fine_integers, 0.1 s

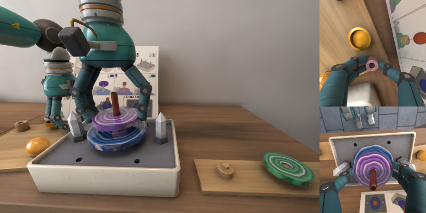R 426 37 114, 0 -1 -100, 19 98 0, 83, tips 0 -51 145, 12 49 147, -12 50 147. L 571 200 30, 0 0 -100, 85 -52 0, 24, tips 0 21 146, 12 -20 147, -12 -20 147. Base. Head -9 21. Camera 195 -14 210, 93 -14 -35, -15 -99 0
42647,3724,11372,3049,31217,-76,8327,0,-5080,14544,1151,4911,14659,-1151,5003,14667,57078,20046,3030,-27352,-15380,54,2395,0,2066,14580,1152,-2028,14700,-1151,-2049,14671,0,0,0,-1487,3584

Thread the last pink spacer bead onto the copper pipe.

42648,3720,11385,3052,31216,-77,8717,0,-5338,14544,1152,5159,14661,-1151,5251,14668,57053,20044,3063,-27354,-15380,53,732,0,1729,14388,1151,-1752,14636,-1152,-1844,14605,3,-1,0,-1489,3578
